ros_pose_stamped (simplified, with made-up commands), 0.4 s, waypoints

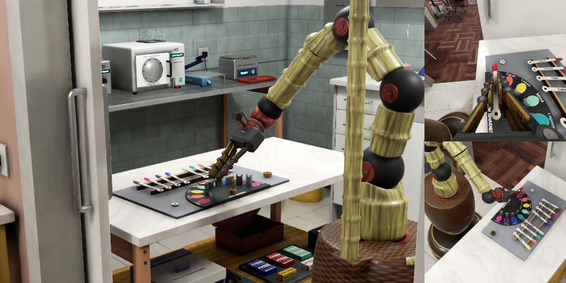R 459 221 88, 1 77 -64, 100 -1 0, 10. Camera -992 1401 648, 76 -61 -24, -63 -78 -1
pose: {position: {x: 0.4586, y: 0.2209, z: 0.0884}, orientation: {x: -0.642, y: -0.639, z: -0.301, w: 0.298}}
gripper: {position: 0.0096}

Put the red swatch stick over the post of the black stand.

pose: {position: {x: 0.4583, y: 0.2217, z: 0.0710}, orientation: {x: -0.646, y: -0.635, z: -0.303, w: 0.296}}
gripper: {position: 0.0062}
